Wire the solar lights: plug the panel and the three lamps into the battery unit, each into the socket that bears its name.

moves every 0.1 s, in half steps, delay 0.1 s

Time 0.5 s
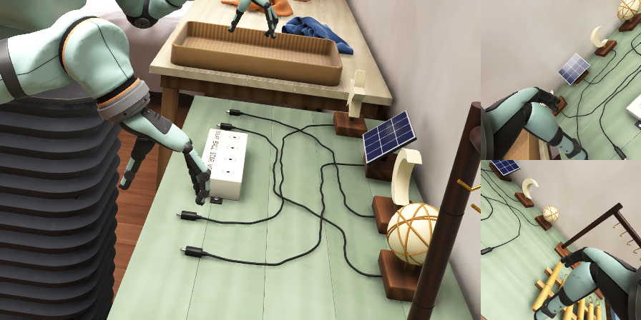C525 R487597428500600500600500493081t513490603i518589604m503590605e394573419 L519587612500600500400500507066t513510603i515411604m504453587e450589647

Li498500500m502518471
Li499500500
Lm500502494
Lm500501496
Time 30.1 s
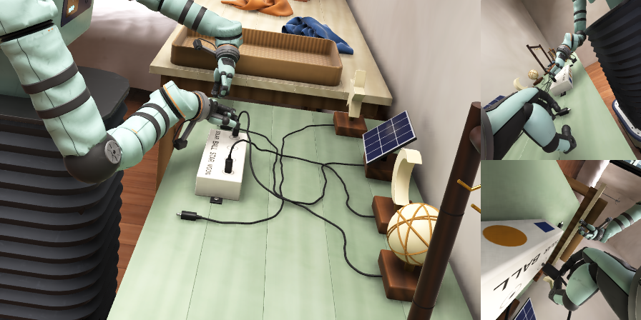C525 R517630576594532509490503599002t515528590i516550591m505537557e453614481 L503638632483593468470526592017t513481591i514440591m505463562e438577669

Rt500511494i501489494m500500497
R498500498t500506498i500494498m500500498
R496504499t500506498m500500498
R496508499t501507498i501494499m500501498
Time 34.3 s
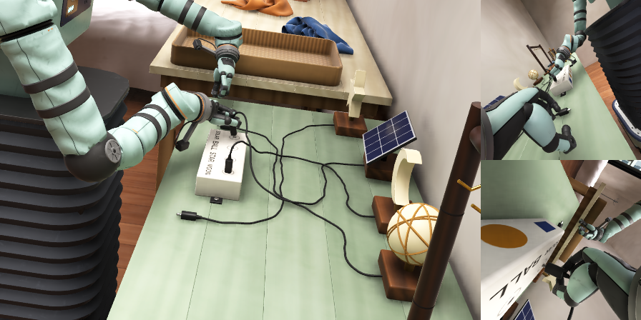C525 R519631577594531510489501599000t513536590i516543591m505538552e453614482 L503638632483593468470526592017t513481591i514440591m505463562e439577669

R509504495
R507504497
R504502499
hold
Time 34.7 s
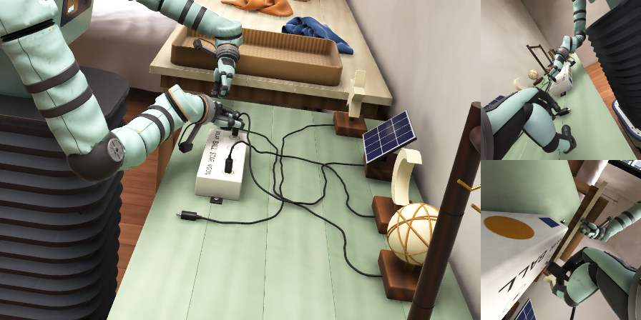C525 R520632577594531510489502599000t513536590i516542591m505538552e454613482 L503638632483593468470526592017t513481591i514440591m505463562e439577669

hold
hold
hold
Rt505518486i504483486
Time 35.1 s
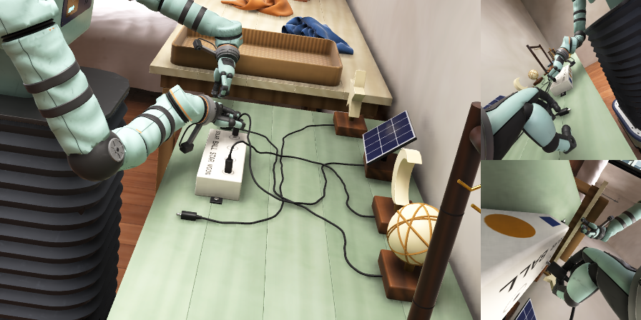C525 R520632577594531510489502599000t513536590i516543591m505538552e454613482 L503638632483593468470526592017t513481591i514440591m505463562e438577669

hold
Rm500499502
Rt505519486
Rt504515488i504486488m500500499
Rt504517487i504484487
R496492497t505519485i505482485m500501500
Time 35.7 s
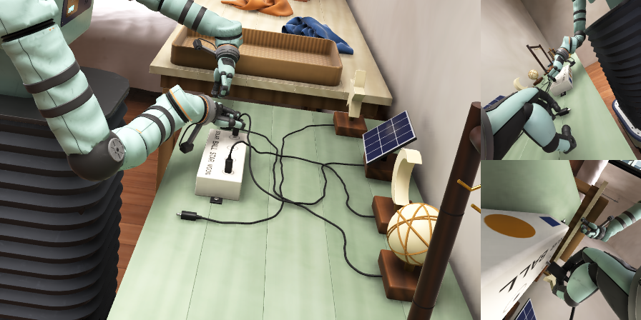C525 R520632577594531510489502599000t513536590i516542591m505538552e454613482 L503638632483593468470526592017t513481591i514440591m505463562e438577669

R494486497t506522483i505480483m500500501
R494486499t506521484i505481484
R494488499t506522482i505480482
R492490499i505480481
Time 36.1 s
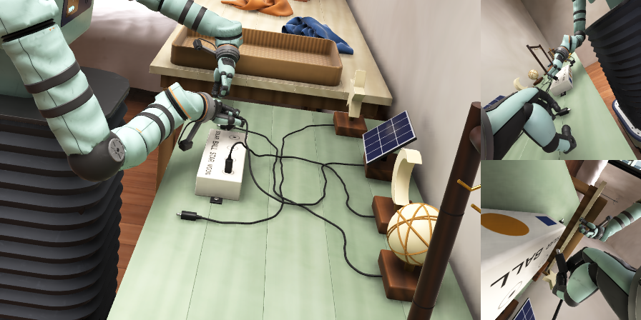C525 R519630577594531510489502599000t513536591i516542592m506538552e454613482 L503638632483593468470526592017t513481591i514440591m505463562e438577669

R492490499
Rt505519486i504482485
Rt504515489i503485489m500500499
Rt503512492i502488492
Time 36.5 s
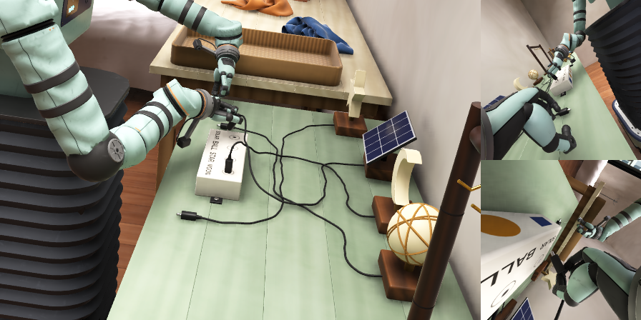C525 R519629577594531510489502599000t513536591i516542592m506538552e454613481 L503638632483593468470526592017t513481591i514440591m505463562e438577669

Rt504515490i503486490
Rt504517488i503484488m500500501
Rt505519486i504482485
Rt506521483i505481482
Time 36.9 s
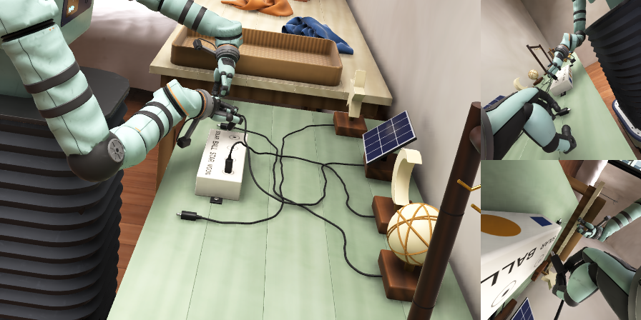C525 R519629577594531510489502599000t513536591i516542592m506538552e454613481 L503638632483593468470526592017t513481591i514440591m505463562e438577669

Rt506522482i505480481
hold
hold
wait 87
R497498495503502509500
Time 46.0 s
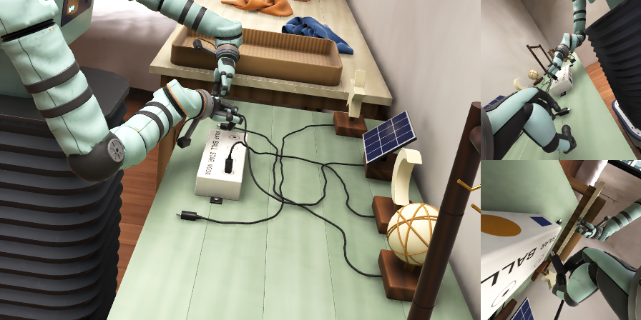C525 R519629577594531510489502599000t513536591i516542592m506538552e454613481 L503638632483593468470526592017t513481591i514440591m505463562e438577669

R495498493506506515500
R495498491507510519500
R496498489508514524500t505519486i504482485
R496500487508514528500t504516489i503485489m500500499
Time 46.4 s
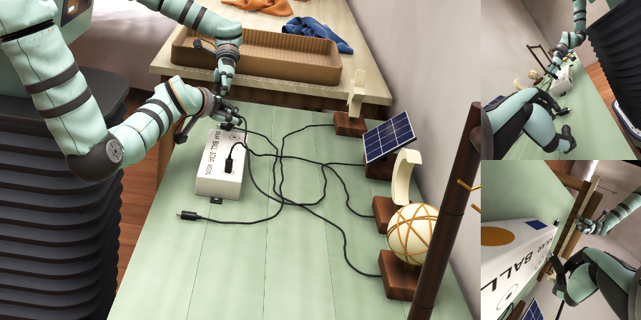C525 R518630575589545505496496600000t513536591i516542592m506538552e453614482 L503638632483593468470526592017t513481591i514440591m505463562e438577669

R496500487508514528500t503511493i502489493
R498500489510514526500t503513492i502488492
R498500489508514526500t504515490i503486490
R496500487508514528500t504517488i503484487m500500501
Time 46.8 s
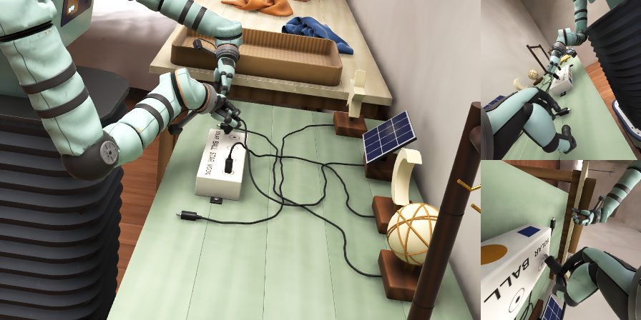C525 R517631573579562500508490599000t513536591i516542592m506538552e451615484 L503638632483593468470526592017t513481591i514440591m505463562e438577669

R496500487508514528500t505519486i504483485
R496502489510514526500t505521484i504481483
R496502489508514526500t506522482i505480481
R498502489508514528500e509494508
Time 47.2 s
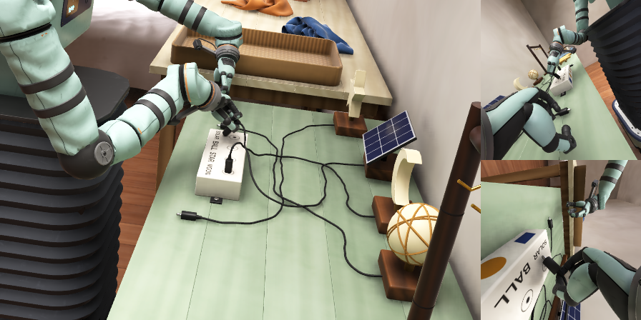C525 R516633570564577497521487597000t513536591i516542592m506538552e449616487 L503638632483593468470526592017t513481591i514440591m505463562e438577669

R498502489508514528500e521490497
R498502489508514526500e523490496
R498502489508514526500t506521484i505481483e523490496
R498502489510514528500t505517487i504484486m500500499e523488494
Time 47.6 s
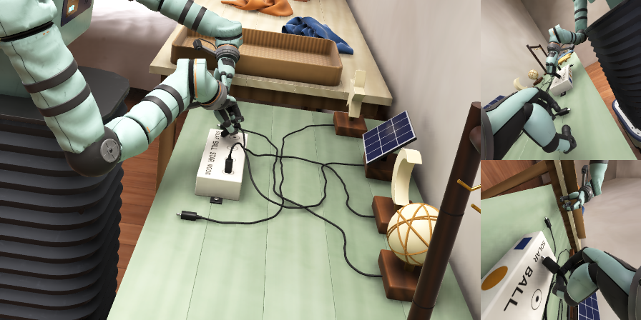C525 R516635568544590496535487593000t513536591i516542592m506538552e453614486 L503638632483593468470526592017t513481591i514440591m505463562e439577669

R497504491510514528500t504514491i503487490e525488494
R497504491508514528500t503513492i502488491e526486492
R497504491508514528500t504515490i503486489e526486492
R497504491508514526500t504517488i503484487m500500501e526484490
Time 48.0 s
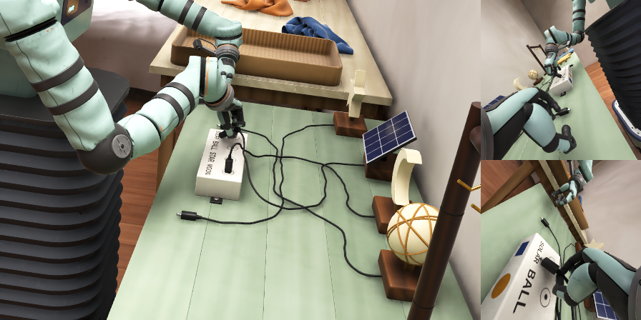C525 R515637567523597498547491588000t513536591i516542592m506538552e458611485 L503638632483593468470526592017t513481591i514440591m505463562e438577669

R499504494510514526500t505519486i504483485e528484490
R499504494510514528500t504515489i503486489e528482490
R497504493508514528500t504516488i503485488m500500502e528482490
R497502495508512524500t504514490i503487490m500500499e526480488
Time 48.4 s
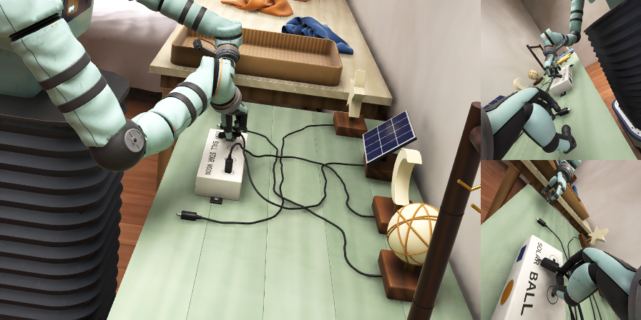C525 R514638566503600502558496581000t513536591i516542592m506538553e464607482 L503638632483593468470526592017t513481591i514440591m505463562e438577669

R499504496507512521500t503511492i502490492m500500498e526480488
R499504496506508515500t504516488i504486488e520484491
R499506496504504511500t505522482i505480481m500500499
Rt506522482m500500501e509494497
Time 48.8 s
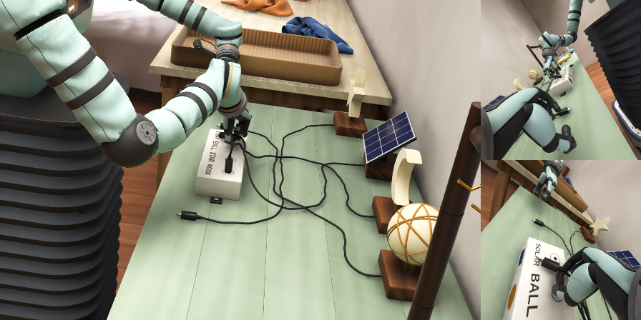C525 R514640565492600506562500578000t513536591i516542592m506538551e468604480 L503638632483593468470526592017t513481591i514440591m505463562e438577669

hold
Rt506522482
hold
hold
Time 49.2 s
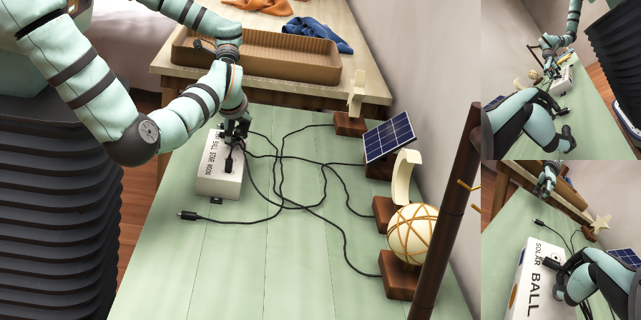C525 R514640565492600506562500578000t513536591i516542592m506538552e469604480 L503638632483593468470526592017t513481591i514440591m505463562e438577669

hold
hold
hold
hold
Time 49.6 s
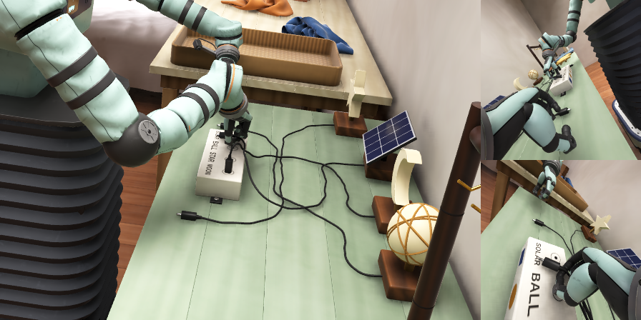C525 R514640565492600506562500578000t513536591i516542592m506538552e469604480 L503638632483593468470526592017t513481591i514440591m505463562e438577669

R498496498498502500500
R498496498498502498500t504514489i503487488m500499503
Rt502498497i500503497m500499505
Rt501485500i498515500m500498507
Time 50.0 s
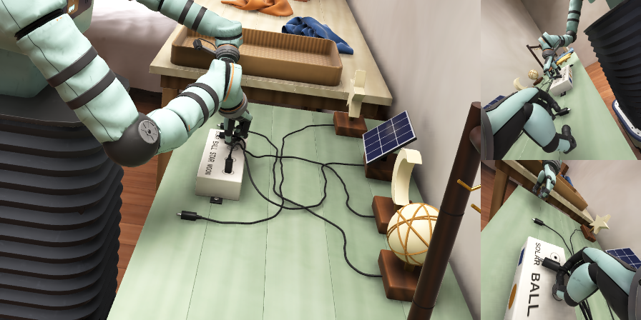C525 R514640565493600505563500578000t514535589i516544590m506537555e468604480 L503638632483593468470526592017t513481591i514440591m505463562e438577669

Rt501483502i498517501m500500506
Ri498514502m499500507
Rt500493500i499509500m499501507
hold
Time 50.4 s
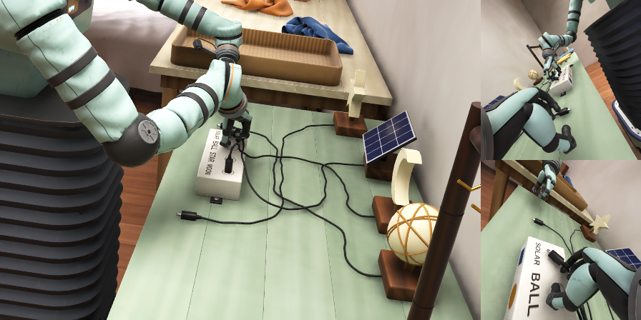C525 R514640565493600505563500578016t514520591i514560592m505537564e468604480 L503638632483593468470526592017t513481591i514440591m505463562e438577669

Ri499503499
hold
hold
Ri500499500m501500499
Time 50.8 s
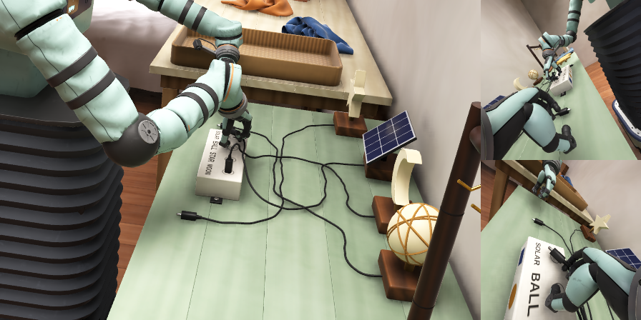C525 R514640565493600505563500578018t514520590i514563591m505537565e468604480 L503638632483593468470526592017t513481591i514440591m505463562e438577669

hold
Ri500498500m501500498
Ri500498500
Rm500499498
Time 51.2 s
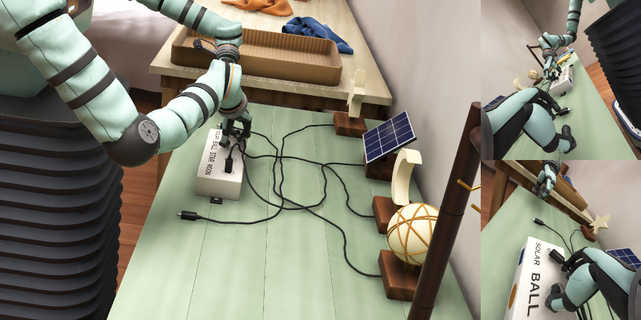C525 R514640565493600505563500578017t514519590i514561591m506537564e468604480 L503638632483593468470526592017t513481591i514440591m505463562e438577669

Ri500498500
hold
hold
hold
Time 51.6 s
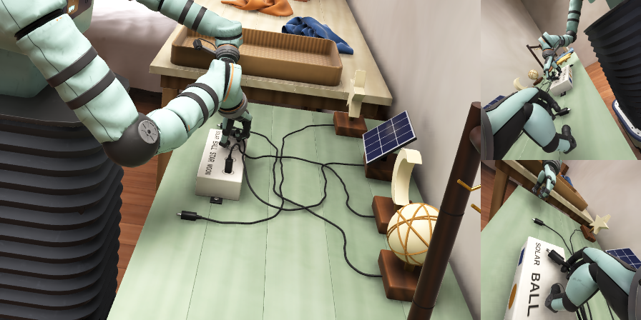C525 R514640565493600505563500578015t514519590i514559591m506536562e468604480 L503638632483593468470526592017t513481591i514440591m505463562e438577669

hold
hold
R496496497t499494500i499506500m499500499
R495496495t498489502i498514502
R493498493t498485508i498522508
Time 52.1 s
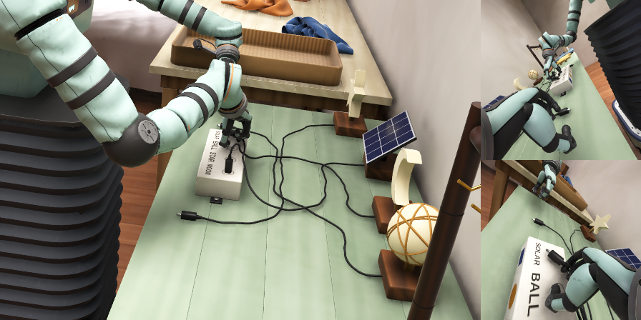C525 R514640565493600505563500578022t514515591i513564592m505536562e468604479 L503638632483593468470526592017t513481591i514440591m505463562e438577669

R493496493t499484512i499519512
R493496491t500488511i500510511m500500501
R493504491500500502500t501491507i501505507
R494510489t501490503i501501502m501500501
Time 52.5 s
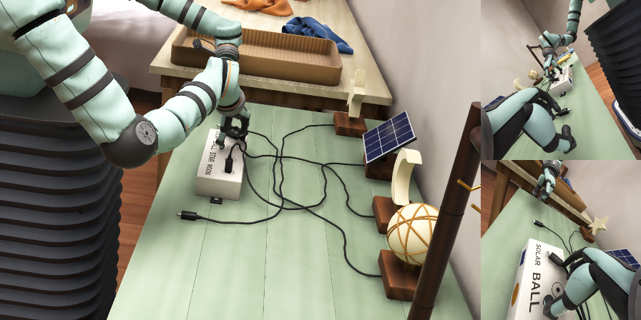C525 R512637564493600506563500578040t512506603i512582604m505536562e468604478 L502638632483593468470526592017t513481591i514440591m505463562e439577669

R494512487t501490501i500499500 L500498498
R492512487t501489500
R490510486
R490508488t500491499
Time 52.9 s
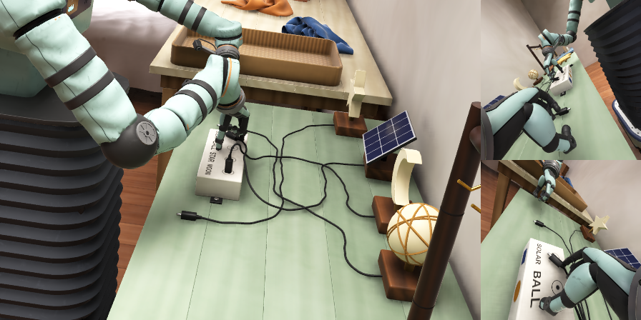C525 R511637563492600505563501578047t513499604i512582604m506536563e468604477 L503638632483593468470526592017t513481591i514440591m505463562e439577669

R492506489t500494499
R491504490
R493502491i501497501
R495502493t500499500i501496501
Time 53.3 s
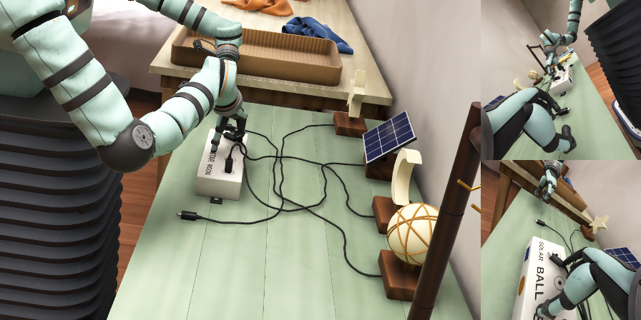C525 R510637561493600506563500578053t513494604i512583604m506536563e467605475 L503638632483593468470526592017t513481591i514440591m505463562e438577669

Rt500501500
Ri500496501
Rt499502500i500496501
Rt499503500i500495501
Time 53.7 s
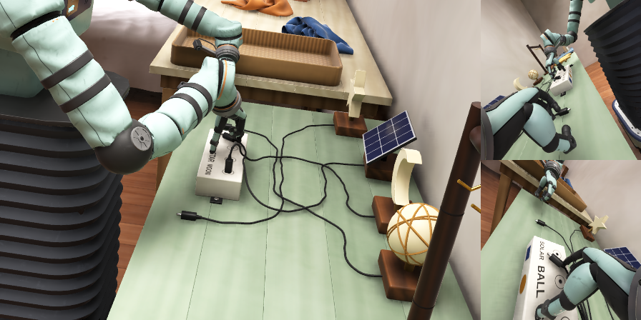C525 R510637561493600506563500578053t513494603i513582604m506536563e466605475 L503638632483593468470526592017t513481591i514440591m505463562e438577669

Rt499503500
Rt499504500
hold
Rt499504500
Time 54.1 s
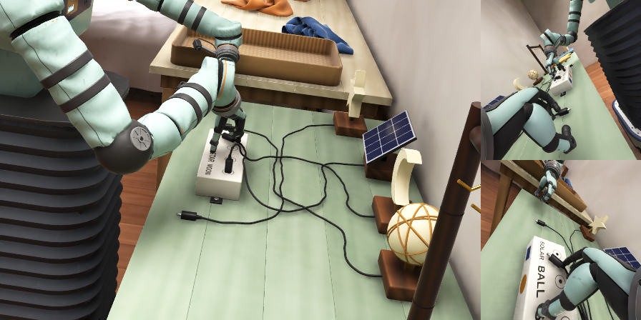C525 R510637561493600506563500578050t513496603i513581605m506536563e466605475 L503638632483593468470526592017t513481591i514440591m505463562e438577669

Rt500504500
Ri500496500
hold
R500500500
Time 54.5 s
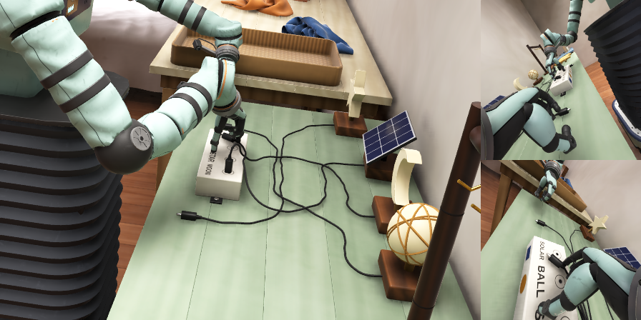C525 R510637561493600506563500578047t513498603i513580605m506536563e467605475 L503638632483593468470526592017t513481591i514440591m505463562e439577669

R502492502e512490502
R507482509e524480500
R510472514t500499501i500502500e534472505
R510470514t500501498i500498494
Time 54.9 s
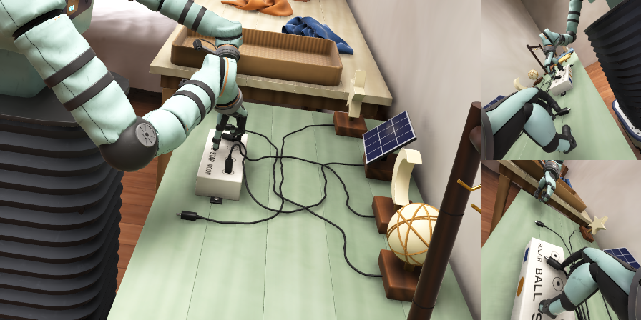C525 R512634563493600506563500578045t513500604i513578605m506536563e471601475 L503638632483593468470526592017t513481591i514440591m505463562e438577669

R509478506504500503500t500506492i500493487
R506488501505498505500t500511487i500490487
R505492497505498507500t500510488i501491491
R507492497505498507500t500510493i501490497
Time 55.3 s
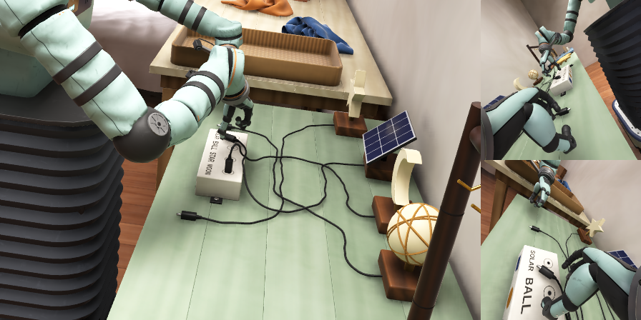C525 R514631564489599508562500578030t513509593i513568592m506536563e473599476 L503638632483593468470526592017t513481591i514440591m505463562e438577669

R507492497505496507500t501509497i501495499
R504490499505496507500t500505499i500495500
R504490499507498505500t500503500i500497500
R507492497507498505500t500501500
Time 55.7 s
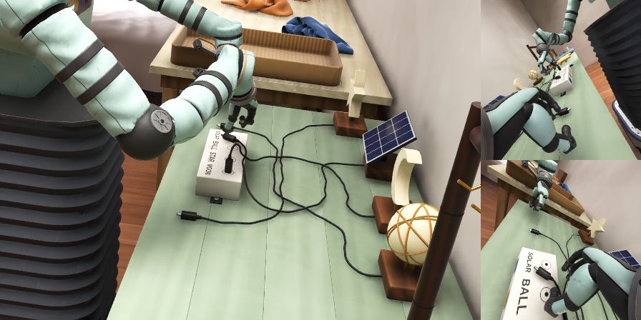C525 R515630564484598512560500580019t513517590i514561591m506536563e475598476 L503638632483593468470526592017t513481591i514440591m505463562e438577669

R507492497505498507500
R507490497505498507500t501502500
R504492499505496507500t500501499i500497499
R502494498503498505500t501500500i500499500
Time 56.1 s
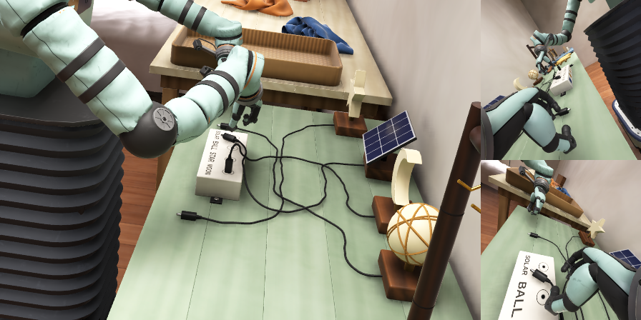C525 R517629564479596515559500581017t514518590i514559591m506536563e476597476 L503638632483593468470526592017t513481591i514440591m505463562e438577669

R502494498504498503500t500502500i500498500
Rt500501501i500501501
R498496498502500502500t500501500
R498496498
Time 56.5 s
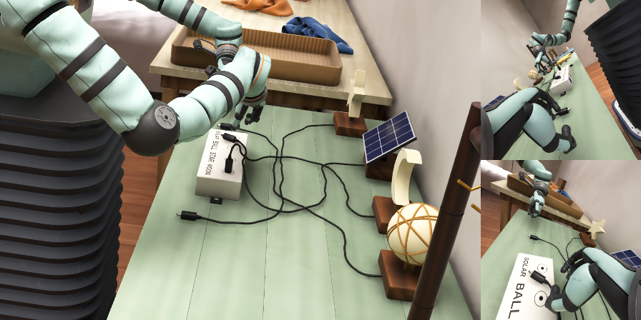C525 R517628564477596516558500582015t514519591i514558591m506536563e476596476 L503638632483593468470526592017t513481591i514440591m505463562e438577669

Ri500501500
hold
hold
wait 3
R490510511504498503500
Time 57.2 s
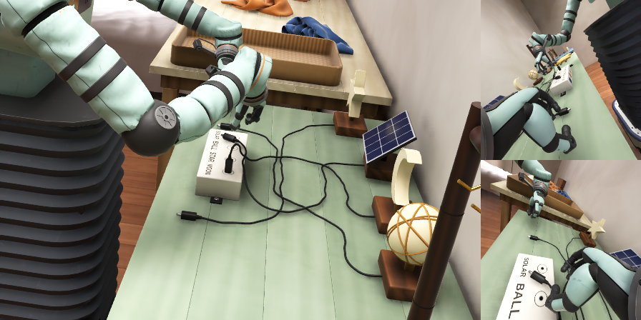C525 R517628564476596517558500582016t514519590i514559592m506536563e476596476 L503638632483593468470526592017t513481591i514440591m505463562e438577669

R482524521507494509500
R480538525512492516500
R483548519515490521500
R488542510512492516500
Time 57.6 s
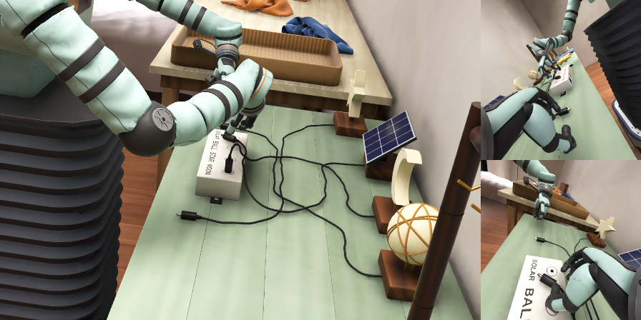C525 R513638570463590523552500585016t514519590i514559592m506536563e474599481 L503638632483593468470526592017t513481591i514440591m505463562e438577669

R493528503
R496512499
hold
hold
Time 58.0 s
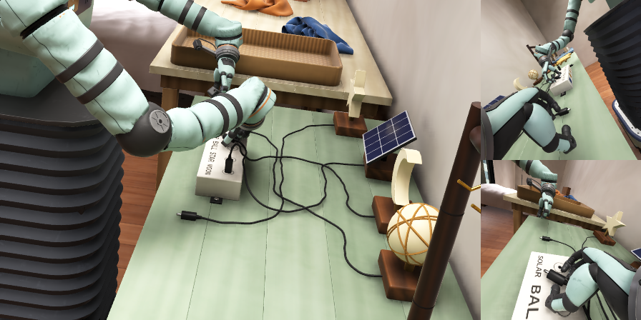C525 R513640570462589524552500585016t514519590i514559591m506536563e473600482 L503638632483593468470526592017t513481591i514440591m505463562e438577669

R498500498
hold
Rt499499501
Ri499501501
hold
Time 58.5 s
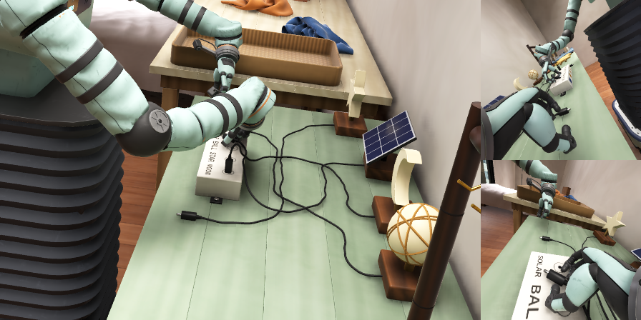C525 R513640570462589523552500586016t514519590i514559591m506536563e473600482 L503638632483593468470526592017t513481591i514440591m505463562e438577669

hold
hold
Rt500500501i500500501
R498498498t500505500i500495500
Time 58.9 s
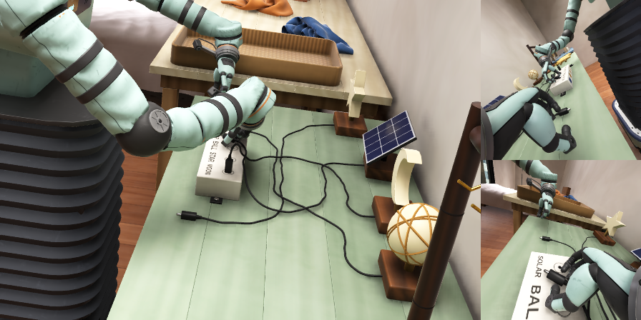C525 R513640570462589523552500586016t514519591i514559592m506536563e473600482 L503638632483593468470526592017t513481591i514440591m505463562e438577669

R498500498
Ri501495500
Rt500503500i501495500
Rt500498500i501495500
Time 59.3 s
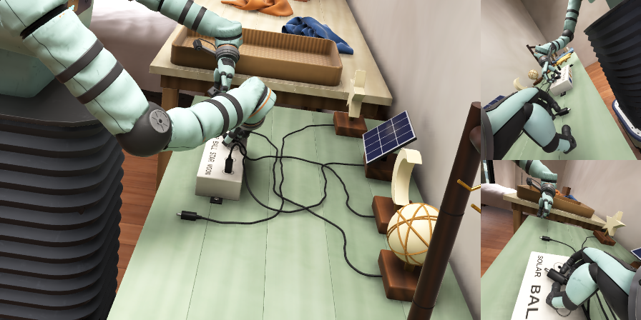C525 R513640570462589523552500585009t515523590i515554592m506536563e473600482 L503638632483593468470526592017t513481591i514440591m505463562e438577669

Rt499497500i500495500
Ri500495500
Ri500495500
R497500495i500495500
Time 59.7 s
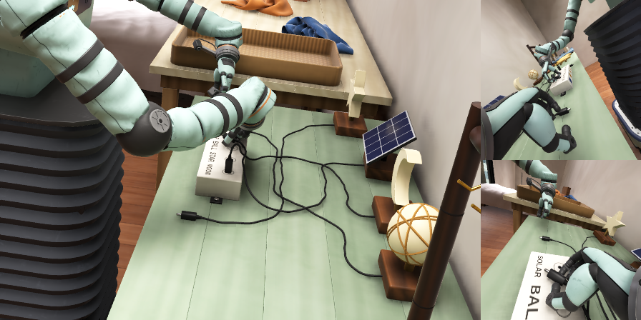C525 R513640570462589523552500585008t514521590i515548592m506536563e473600482 L503638632483593468470526592017t513481591i514440591m505463562e438577669

R497500495500498500500t500502500i500498499
R496494497t500509498i501494496m500500498
R498484500499500494500t501514495i502490492m500500497
R500474502497496481500
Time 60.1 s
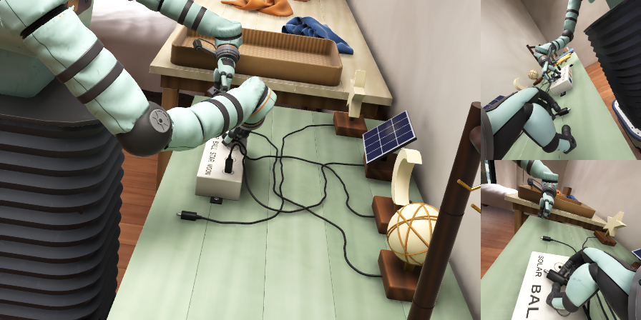C525 R513639570465591522551498586004t514524590i517547591m506536560e473600482 L503638632483593468470526592017t513481591i514440591m505463562e438577669

R500470502493490470500t501510496i502490495m500500497
R500470502491488466500m500500497
R499472504493488466500
R501474506493488466500t501507496i502491495m500500497
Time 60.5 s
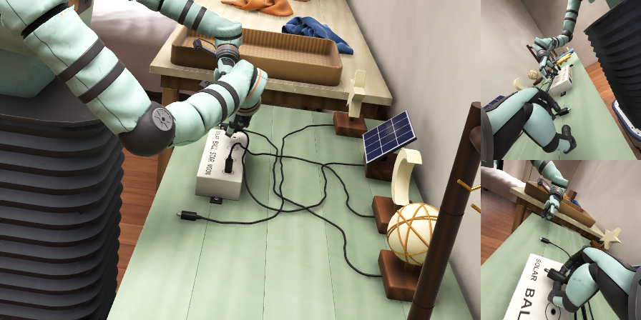C525 R514634571484597516543492590004t514525590i515547592m506537558e474599480 L503638632483593468470526592017t513481591i514440591m505463562e438577669

R503476507493490466500t501505497i502492496
R501478506493490466500m500500497
R501480508491488466500
R501482508491488466500m500500498
